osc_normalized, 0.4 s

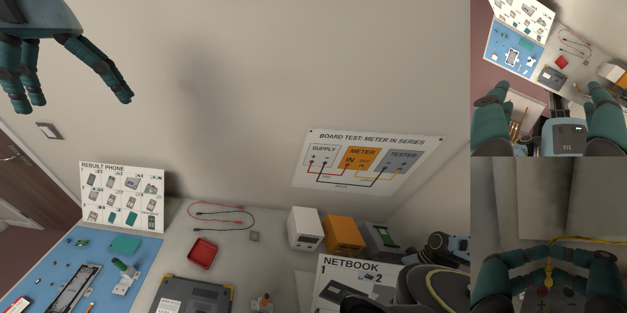R 100 -651 854, -5 6 -100, 40 92 4, 0, tips 19 -5 107, 19 6 107, -19 10 108, -19 -10 107. L 472 121 1464, 0 0 -100, 0 -100 0, 112, tips 19 66 131, 19 -66 131, -19 -66 131, -19 66 131. Base. Camera 134 -32 1543, 75 -27 -61, -34 -94 0

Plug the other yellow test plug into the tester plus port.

[-0.001, -0.015, -0.016, -0.027, -0.001, -0.048, 1.00, 0.000, 0.000, 0.000, 0.000, 0.000, 0.000, 0.000, 0.000, 0.000, 0.000, 0.000, 0.000, 0.000, 0.000, 0.000, 0.000, 0.000, 0.000, -1.00, 0.000, 0.000, 0.000, 0.000, 0.000, 0.000, 0.000, 0.000, 0.000, 0.000, 0.000, 0.000, 0.000, 0.000, 0.000]
